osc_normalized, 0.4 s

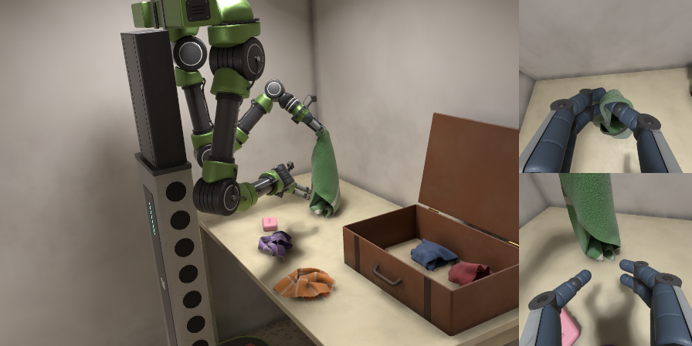R 370 9 142, 76 31 -57, 38 -93 0, 40, tips 0 -29 146, 12 28 147, -12 28 147. L 532 107 331, 71 2 -70, -12 -98 -15, 0, tips 0 5 145, 12 -8 147, -12 -5 147. Base. Camera -469 -1557 815, 38 87 -31, 90 -43 -9

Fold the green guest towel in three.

[0.028, 0.018, 0.029, 0.016, -0.034, -0.014, 0.36, 0.000, 0.000, 0.000, 0.000, 0.000, 0.000, 0.000, 0.000, 0.000, 0.026, 0.007, 0.043, 0.256, -0.110, -0.223, 1.00, 0.000, 0.000, 0.000, 0.000, 0.000, 0.000, 0.000, 0.000, 0.000, 0.000, 0.000, 0.000]
